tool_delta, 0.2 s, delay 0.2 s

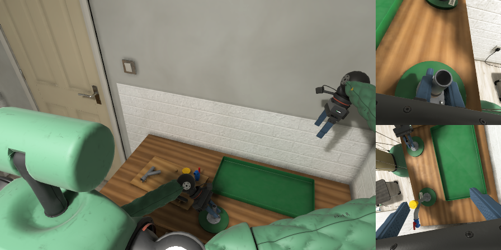R 518 607 782, -36 93 -6, 37 20 91, 110. L 115 1029 685, 69 64 -34, -44 0 -90, 20. Camera 1854, -1 59 80, 100 2 0

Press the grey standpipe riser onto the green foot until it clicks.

R500499500 L486500512501500499481
